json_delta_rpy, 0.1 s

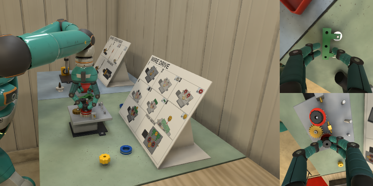R 460 14 112, -1 -1 -100, 97 23 -1, 15, tips 0 -17 145, 12 15 146, -12 16 146. L 346 323 56, -1 1 -100, 97 -24 -1, 30, tips 0 24 145, 12 -23 146, -12 -23 147. Base. Camera 740 -748 444, -10 94 -33, 99 12 4

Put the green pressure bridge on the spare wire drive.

{"right": {"position": {"x": -0.1, "y": 0.3, "z": 0.0}, "rotation": {"roll": -0.2, "pitch": -0.1, "yaw": -12.0}, "grip": 0.00}, "left": {"grip": 0.24}}
